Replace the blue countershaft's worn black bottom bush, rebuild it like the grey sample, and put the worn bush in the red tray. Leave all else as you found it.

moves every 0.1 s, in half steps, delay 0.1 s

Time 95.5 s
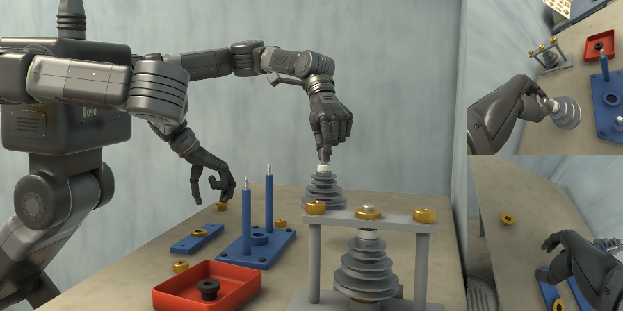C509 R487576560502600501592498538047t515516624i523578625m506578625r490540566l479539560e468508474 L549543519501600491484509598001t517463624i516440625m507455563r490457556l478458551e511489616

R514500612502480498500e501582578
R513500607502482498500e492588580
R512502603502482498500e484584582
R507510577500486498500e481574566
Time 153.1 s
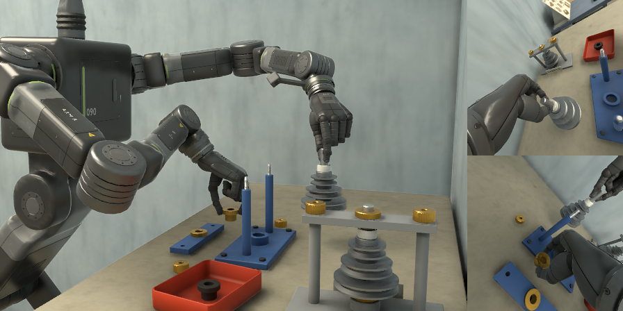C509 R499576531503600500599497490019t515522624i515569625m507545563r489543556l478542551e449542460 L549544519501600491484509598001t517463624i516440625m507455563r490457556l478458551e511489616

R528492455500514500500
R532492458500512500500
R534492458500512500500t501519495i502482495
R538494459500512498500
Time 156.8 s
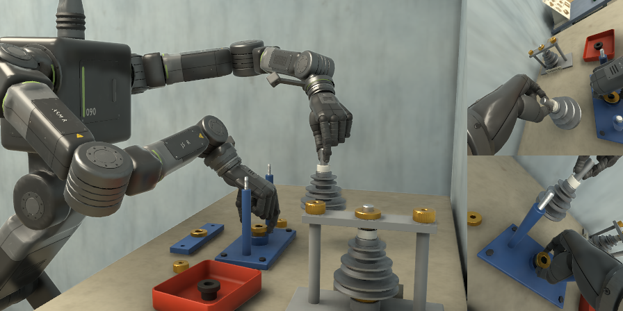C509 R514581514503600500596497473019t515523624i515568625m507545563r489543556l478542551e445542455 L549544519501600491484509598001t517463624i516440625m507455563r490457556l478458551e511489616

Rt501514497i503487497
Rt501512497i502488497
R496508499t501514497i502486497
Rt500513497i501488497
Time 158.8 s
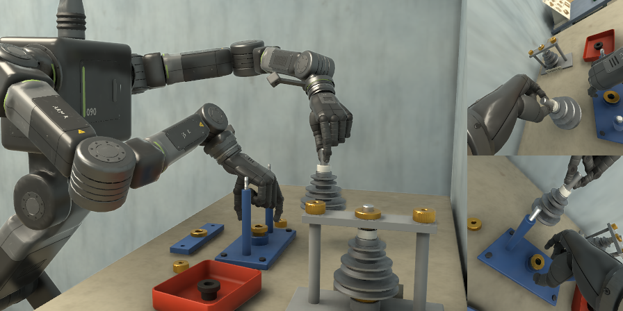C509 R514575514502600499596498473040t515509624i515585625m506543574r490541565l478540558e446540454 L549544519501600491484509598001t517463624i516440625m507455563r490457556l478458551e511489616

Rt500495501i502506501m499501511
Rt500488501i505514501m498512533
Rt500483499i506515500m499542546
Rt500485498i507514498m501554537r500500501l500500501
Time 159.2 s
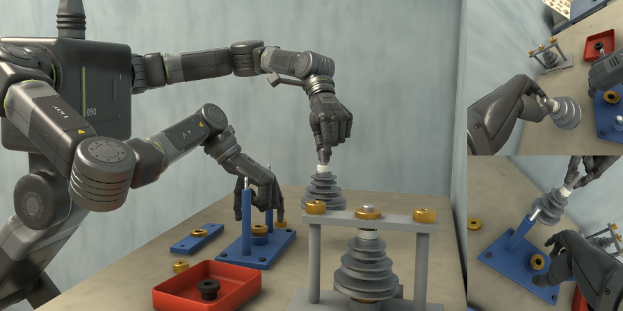C509 R514575514502600499596498473057t515500625i518596626m505548599r490540565l479540559e446540454 L549544519501600491484509598001t517463624i516440625m507455563r490457556l478458551e511489616

R496496499m502548516
Ri502504499m502527502
hold
Rt500499500
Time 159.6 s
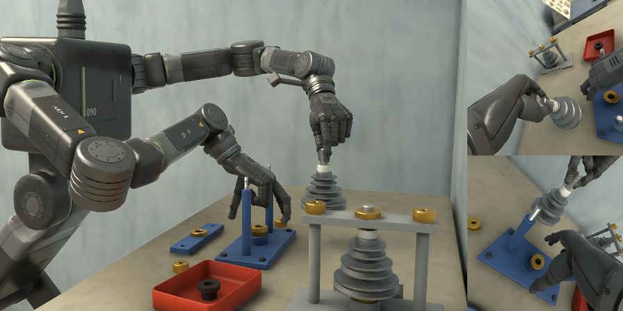C509 R514574514502600499596498473096t515488623i524606624m506605626r490540566l478539560e446540454 L549544519501600491484509598001t517463624i516440625m507455563r490457556l478458551e511489616

R498498500500500502500t500510501i500495501m500494500
R498498500502500509500t500516501i500489501m500488500
R498498500502500509500t500513501i500488500m500489500
Rt500508501i500492499m500489500
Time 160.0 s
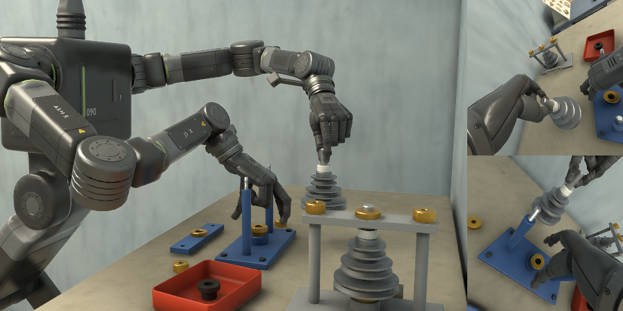C509 R514575514499600500596501473083t515498624i523596627m506597626r490540566l478539560e447539455 L549544519501600491484509598001t517463624i516440625m507455563r490457556l478458551e511489616

Rt500506500i500492499m500488500
R496498501t500500498i500488500m500488500
Rt500500498i500488500m500488500
R496500501t500506499i500488500m500488499
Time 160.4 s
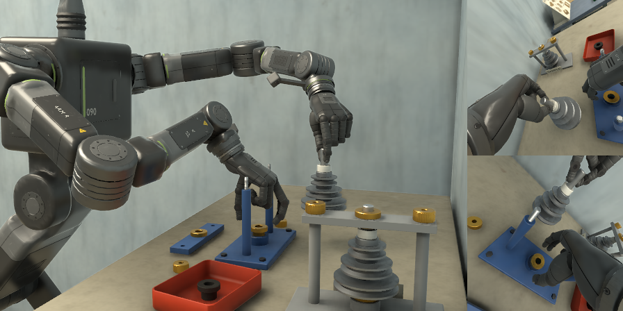C509 R514575514498600500596502473063t515505625i523583625m506583626r490540566l478539560e447539455 L549544519501600491484509598001t517463624i516440625m507455563r490457556l478458551e511489616

Rt500511500i500488500m500488500
Rt500512500i500488500m500488500
R498498500t500511500i500488500m500488500
Rt500511500i500495500m500495500
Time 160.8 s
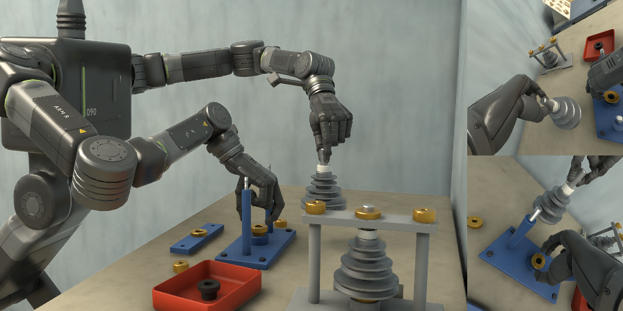C509 R514575514498600500596502473037t515516624i524568625m506568626r490540566l478539560e447539455 L549544519501600491484509598001t517463624i516440625m507455563r490457556l478458551e511489616

Rt500511500i500495500m500495500
R496500499t500511500i500497500
Rt500504499i500496499m500496499r500500499
Rt502518494i499489497m499490496r500500497l501500498
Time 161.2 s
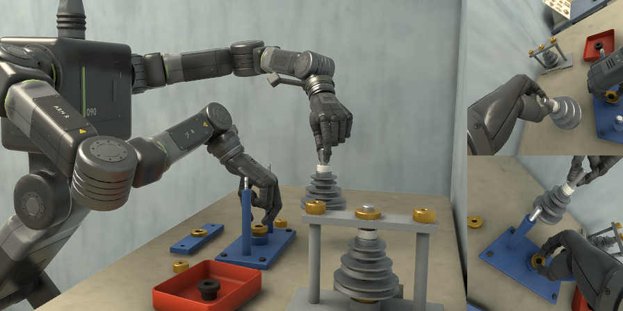C509 R514575514498600500596502473017t515529624i524562625m506561625r490540566l478539560e447540455 L549544519501600491484509598001t517463624i516440625m507455563r490457556l478458551e511489616

Rt500503500i500499500m499500500r501500500l501500500
R498498500t501511497i499496499m500496498r500500499l500500499
Rt499493503i501505502m501505502r500500501l500500501
R496500501t499496502
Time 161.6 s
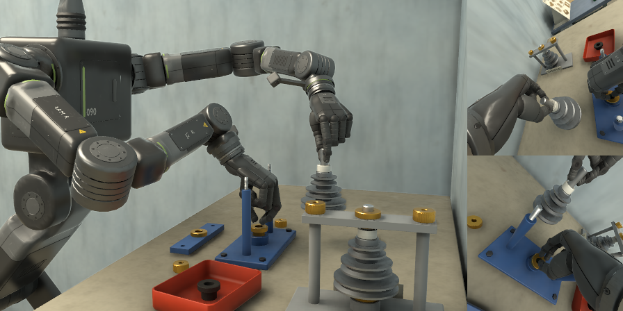C509 R514576514498600500596502473002t516539622i523556624m506556623r490540565l479539559e447540455 L549544519501600491484509598001t517463624i516440625m507455563r490457556l478458551e511489616

Rt499494502m500504502r500500501
hold
hold
R498498500
hold
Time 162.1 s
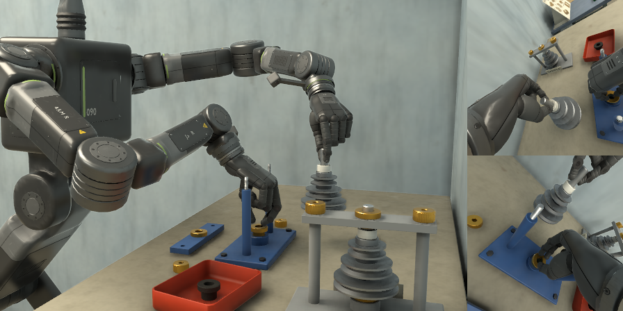C509 R514576514498600500596502473012t515533624i524560626m506560625r490540566l479539560e447540455 L549544519501600491484509598001t517463624i516440625m507455563r490457556l478458551e511489616

hold
R496498499
hold
R496500499
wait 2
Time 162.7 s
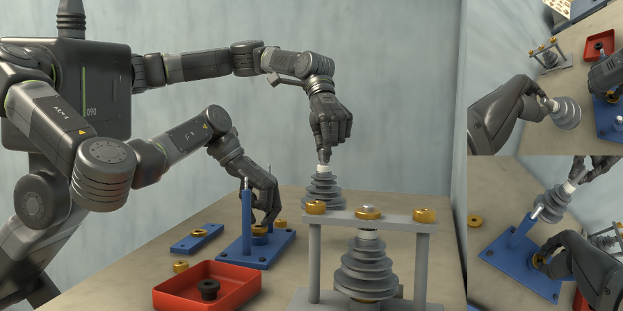C509 R514576514498600500596502473012t515533624i524560626m506560625r490540566l479539560e447540455 L549544519501600491484509598001t517463624i516440625m507455563r490457556l478458551e511489616

hold
R498502500
R498508500
R496512501
R494516501
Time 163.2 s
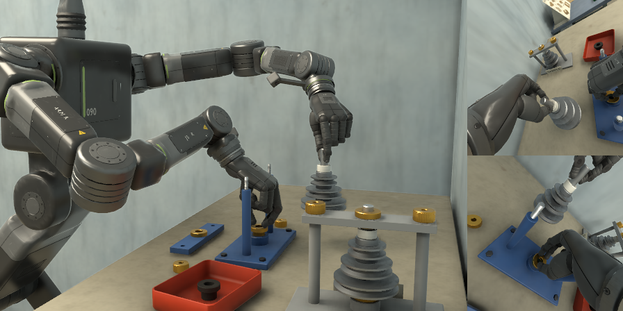C509 R514577514498600500596502473012t515533624i524559625m506560625r490540566l479539560e447540455 L549544519501600491484509598001t517463624i516440625m507455563r490457556l478458551e511489616

R494520501i500502500
R494524499
R494526501i500503500
R494528501
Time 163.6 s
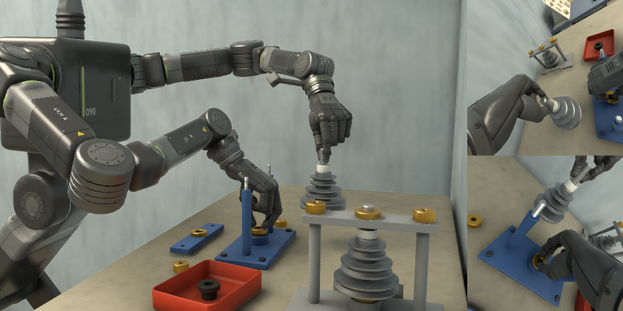C509 R514578514499600500596501473012t515533624i524559625m506560625r490540566l479539560e446541455 L548544519501600491484509598001t517463624i516440625m507455563r490457556l478458551e511489616

R494528501i500503501
R494528499t501501501m500502501
Rt501505499i500501500m500499500
Rt502512497i500496499m500495498r500500497l500500498
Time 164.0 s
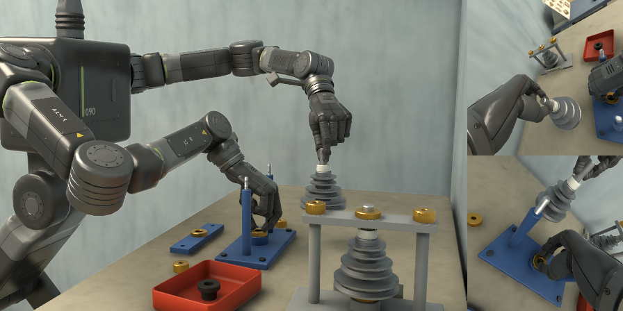C509 R514579514499600501596501473012t514533624i523560625m506560625r490540566l479539560e446542455 L548543519502600491484509598001t517463624i516440625m507455563r490457556l478458551e511489615

R494522499t502516495i499493498m500493497
R495516497t502514496i499495499m500495498r500500497l501500497
R490506498t501504499i500498500m500499500r500500497
R488498499t499486504i501509503m500509503r500500502l500500502
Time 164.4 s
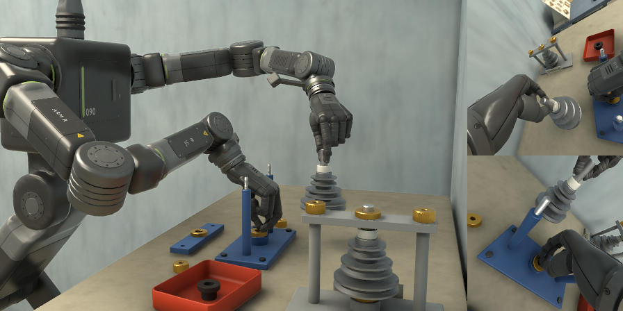C509 R515580514499600501596501473000t516545621i522555623m506554623r490540563l479539557e446542455 L549544519501600491484509598001t517463624i516440625m507455563r490457556l478458551e511489615

R488492499t499480503i501517502m500514502r500500502l500500502
R492486500500500502500i501519502m500513501
R496482499t500490501i501516501r500500502l500500501
R498480500i500501500
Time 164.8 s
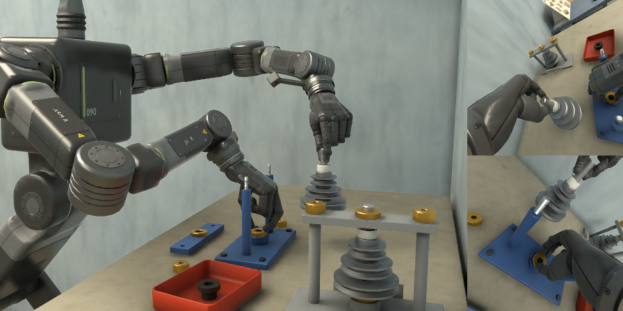C509 R514579514498600500596502473025t515528624i524570625m506567625r490540564l479539558e446542455 L548544519501600491484509598001t517463624i516440625m507455563r490457556l478458551e511489616

R496486501t500499500i500495500m500501501
hold
hold
hold
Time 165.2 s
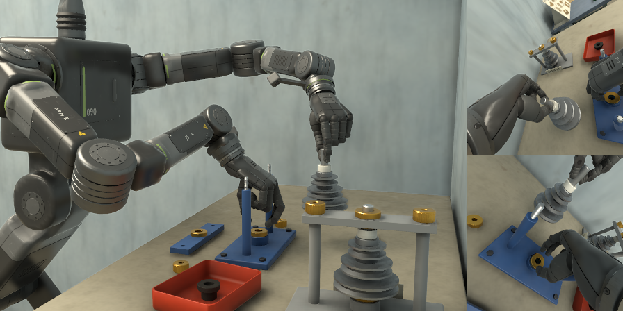C509 R514576514497600500596503473030t515525624i524570626m506570626r490540566l478539559e447541455 L549544519501600491484509598001t517463624i516440625m507455563r490457556l478458551e511489616

R494494501499500494500t500494500i500505500m500505500e501494496
R487492505496502489500t500489500i500511500m500511500
R457496519498504489500t500489500
R425502532499506494500
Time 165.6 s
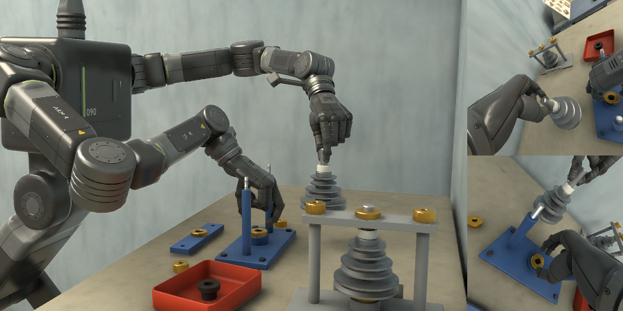C509 R513576514501600499596499473041t515519624i524575626m506575626r490540566l478539559e446540455 L549544519501600491484509598001t517463624i516440625m507455563r490457556l478458551e511489616

R403506538498506498500 L492484500
R397506539500506500500e488528516 L488484499
R400506537500508500500e490528518 L480486498
R405508532500508502500e491530523 L472488496
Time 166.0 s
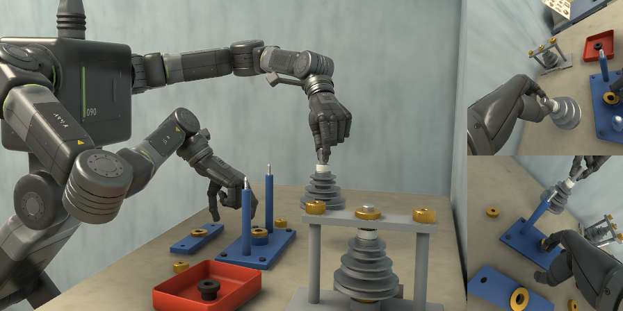C509 R497577521504600499595496469053t515513624i524580626m506580626r490540566l478539559e444546457 L548543519501600491484509598001t517463624i516440625m507455563r490457556l478458551e510489616

R424510526500506502500 L460488495
R449510517 L448488493
R474506508 L436486492
L430486491
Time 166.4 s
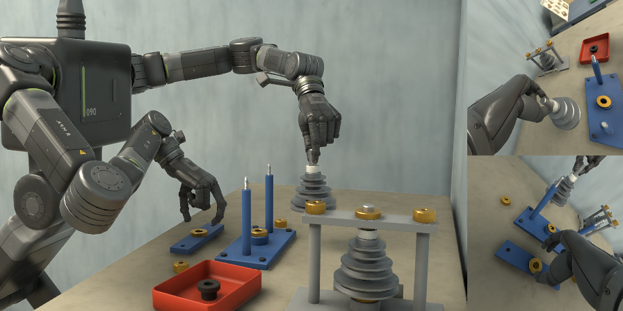C509 R481579527503600499594496465053t515512624i524580626m506580626r490540566l478539559e441552461 L540544517501600491484509598001t517463624i516440625m507455563r490457556l478458551e510485618

R496498499 L425488489e493468503
L422488491502500500500e492464498
L426488494e491462494
L431488495500500500500e491466494
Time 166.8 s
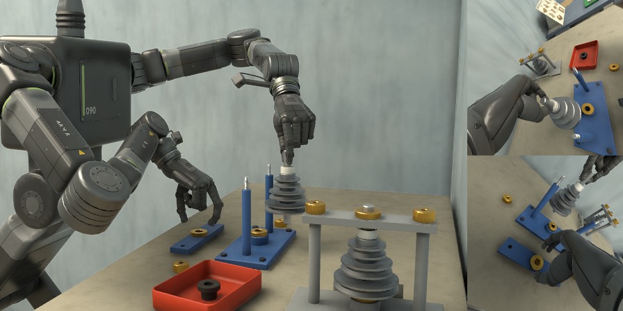C509 R481579527503600499594497465053t515512624i524580626m506581626r490540566l478539559e441551461 L527544516501600491484509598001t517463624i516440625m507455563r490457556l478458551e509481618

L444488496
L453490498
L467494499
L478494499
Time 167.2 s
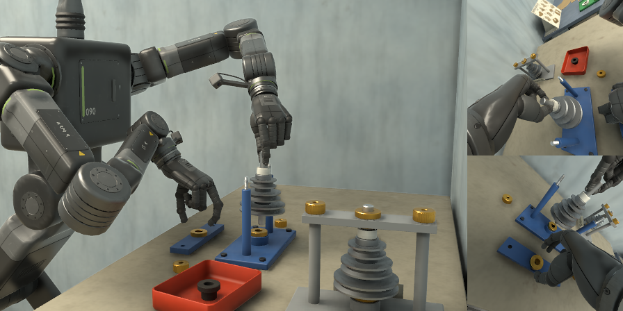C509 R481579527503600499594497465053t515512624i524580626m506581626r490540566l478539559e441552461 L516544515502600491484509598001t517463624i516440625m507455563r490457556l478458551e507475618

L487492501
L491492502
hold
hold
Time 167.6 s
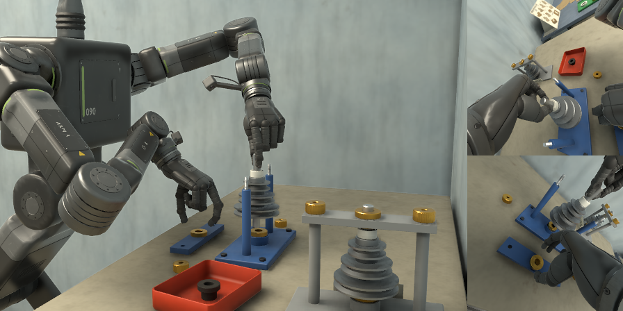C509 R481579527503600499594497465053t515512624i524580626m506581626r490540566l478539559e441552461 L513546515501600491484509598001t517463624i516440625m507455563r490457556l478458551e507475617

hold
L496486499
hold
L496488499
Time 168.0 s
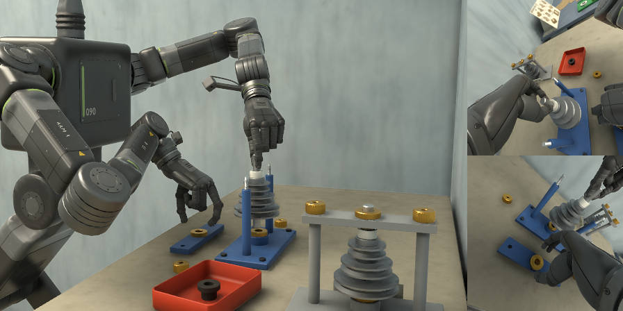C509 R481579527503600499594497465053t515512624i524580626m506581626r490540566l478539559e441552461 L513546515501600491484509598001t517463624i516440625m507455563r490457556l478458551e507475617

L498492500
L500496500
L500498502
L498496502
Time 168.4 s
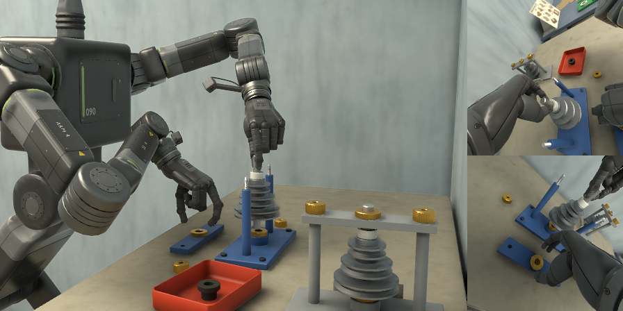C509 R481579527503600499594497465053t515512624i524580626m506581626r490540566l478539559e441552461 L513547515501600491484509598001t517463624i516440625m507455563r490457556l478458551e507476617

L498496502
L496496501
hold
L496488499
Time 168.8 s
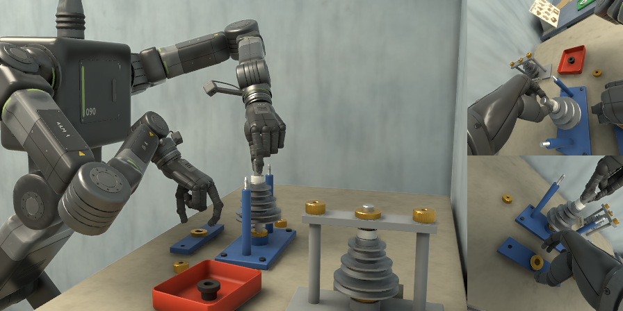C509 R481579527503600499594497465053t515512624i524580626m506581626r490540566l478539559e441552461 L513549515501600492484509598001t517463624i516440625m507455563r490457556l478458551e508477617

hold
hold
L496492499
L496498499e501502496
L496504499e502504492
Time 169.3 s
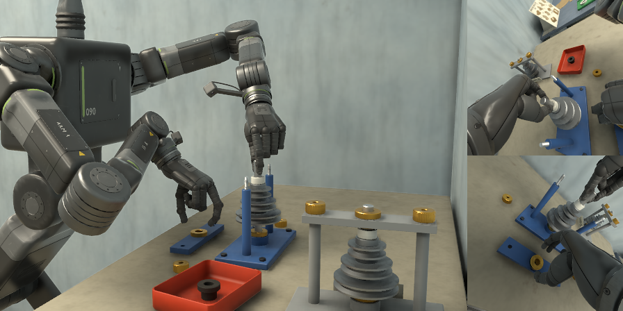C509 R481579527503600499594497465053t515512624i524580626m506581626r490540566l478539559e441552461 L513549515501600491484509598001t517463624i516440625m507455563r490457556l478458551e508477617

L496504499e501502496
L496502501e501506494
L496510501t503467483i507532484e501504494
L498504500t501488496i502512496
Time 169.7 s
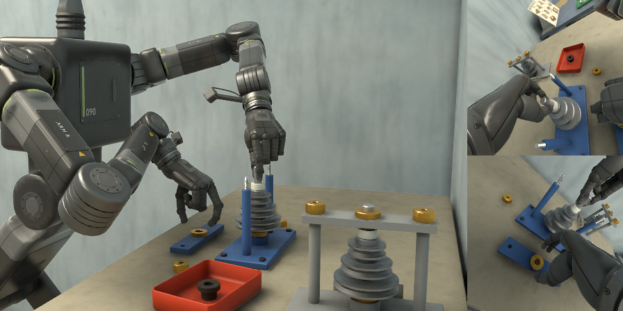C509 R481580527503600499594497465053t515512624i524580626m506581626r490540566l478539559e441552461 L513553515501600492484508598001t517463624i516440625m507455563r490457556l478458551e508478615

L496500501t500501500i500499500
Lt500501500i500499500
R498498500 Lt500501500i500498500
Lt501501500i500498500
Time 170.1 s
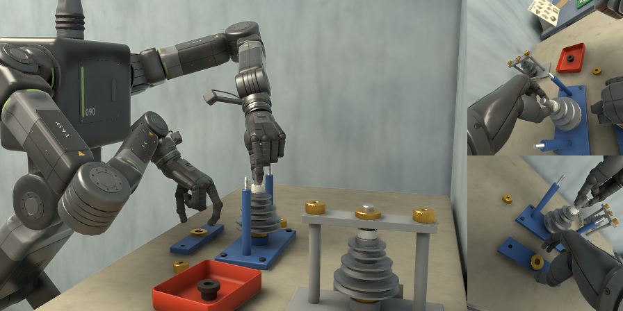C509 R481579527503600499594497465053t515512624i524580626m506581626r490540566l478539559e442552461 L513553515502600491484509598005t517466625i515438625m507455563r490457556l478458551e508478615

Lt500506500i500495500m500500502r500501502l500501501
Lt499513499i500491500r500503503
Lt498510500i499494500m500501507r500502506l501502505
Lt499505500i500498500m500500506r500501504l501501504
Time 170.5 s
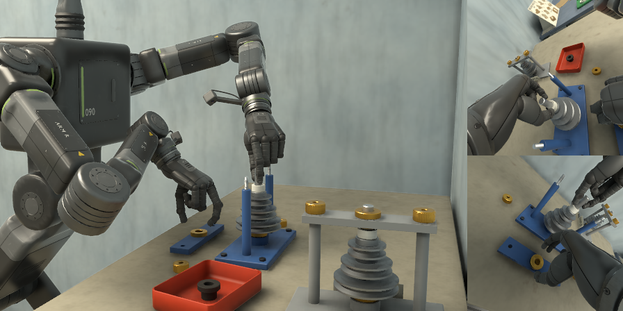C509 R481579527503600499594497465053t515512624i524580626m506581626r490540566l478539559e441552461 L513553515501600491484509598017t516475624i515430625m507455565r490460558l478459552e508478615

Lt499500500m500500506r500500503
Lm500501505r500500502l501501503
Lr500500502
Lm499500502r500500502l500501502
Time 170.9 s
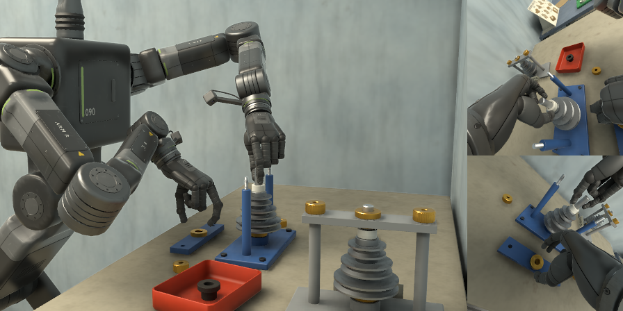C509 R481579527503600499594497465053t515512624i524580626m506581626r490540566l478539559e441552461 L513554515501600491484509598019t515477624i515430625m507457573r490460563l479461557e508478615

Lr500500502l500500502
Lm500500501r500500502
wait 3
L500498502
hold
hold
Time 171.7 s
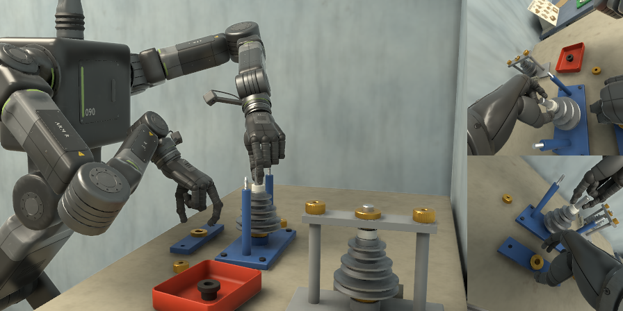C509 R481579527503600499594497465053t515512624i524580626m506581626r490540566l478539559e442552461 L513554515501600491484509598018t515477624i515430625m506457574r490460566l479461559e508478615

hold
R498510500500502500500 L496476499
R498520500500504500500 L497454503
R498524500 L507438522
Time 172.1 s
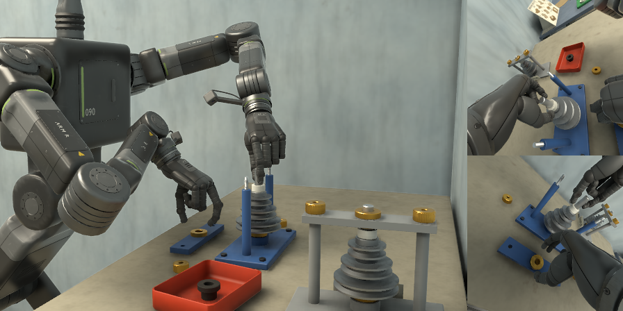C509 R481580527503600499593497465053t515512624i524580626m506581626r490540566l478539559e441552461 L513553515501600491484509598018t515477624i515430625m506457574r490460566l479461559e508478616

R498522500 L516442549504500501500
R500522500 L528462578506500501500e482498574
R500522500 L536484598506500501500e478514587
R498520502 L541498610506500501500e473522594
